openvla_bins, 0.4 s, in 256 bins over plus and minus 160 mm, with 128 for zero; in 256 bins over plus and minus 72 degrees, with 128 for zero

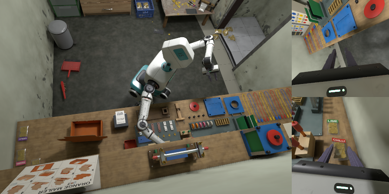R 360 505 1486, 62 35 70, -6 91 -41, 59. L 615 -160 1579, 47 50 73, -87 14 47, 36. Base. Camera 2326, 10 -38 -92

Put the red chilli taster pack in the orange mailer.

126 135 145 128 128 128 151 128 128 128 128 128 128 72 128 128 128
